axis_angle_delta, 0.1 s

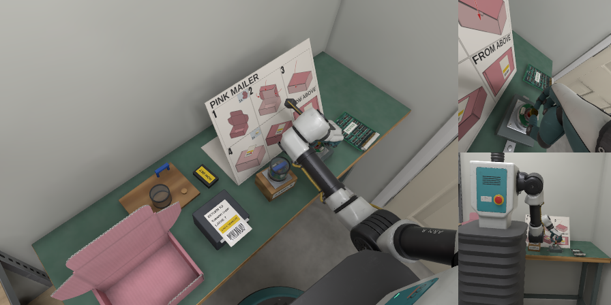R 452 -370 891, 1 0 -100, -1 -100 0, 5, tips 18 32 106, 18 60 107, 6 45 62, -10 43 56, -22 41 51. Base. Camera 148 206 1738, 44 -32 -84, -57 -82 1

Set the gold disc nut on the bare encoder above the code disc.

position: 0.0 0.1 -0.2; rotation: 0.01 0.02 -1.00 25.0; gripper: 0.0; thumb: 0.0 0.8 -0.4; index: 0.2 -1.0 -0.6; middle: 0.0 -0.1 0.1; ring: 0.0 0.0 0.0; little: 0.0 0.0 0.0
base: 0.0 0.0 0.0
